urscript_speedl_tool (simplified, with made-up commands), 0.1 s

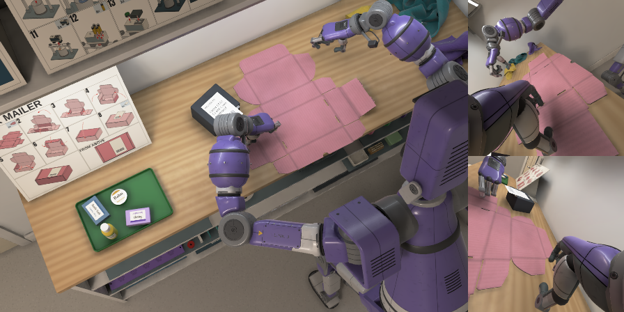R 324 1291 886, -8 100 1, -99 -8 13, 30, tips 16 16 107, 16 78 107, 6 44 74, -11 40 66. L 104 1341 586, 5 100 3, -86 6 -51, 30, tips 15 -16 107, 16 -78 108, 6 -44 74, -10 -40 67. Base. Camera 1367, 1 93 36, 100 -1 0

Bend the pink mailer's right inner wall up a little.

right: speedl(in_tool([0.000, 0.000, 0.000, 0.01, 0.04, 0.00]), a=5)
right: rq_move(176)
right: set_thumb([0.000, 0.000, 0.000])
right: set_index([0.000, 0.000, 0.000])
right: set_middle([0.000, 0.000, 0.000])
right: set_ring([0.000, 0.000, 0.000])
left: speedl(in_tool([-0.024, 0.167, 0.029, 0.16, 0.01, 0.17]), a=5)
left: rq_move(175)
left: set_thumb([0.000, 0.000, 0.000])
left: set_index([0.000, 0.000, 0.000])
left: set_middle([0.000, 0.000, 0.000])
left: set_ring([0.000, 0.000, 0.000])
set_base([0.000, 0.000, 0.00])
